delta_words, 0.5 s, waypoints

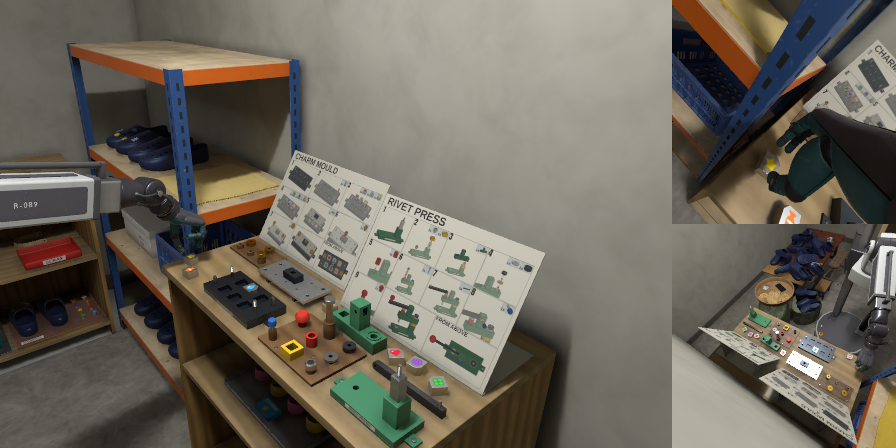R -410 648 1302, 1 100 0, 62 0 79, 36, tips 15 22 122, 24 73 123, 6 73 123, -9 32 78, -18 32 70. Base. Camera 704, 0 40 91, 100 -1 0

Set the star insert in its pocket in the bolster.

R left 2 down 31 open 6t500497500i500503500m500504500r500500499l500500501 B500500500
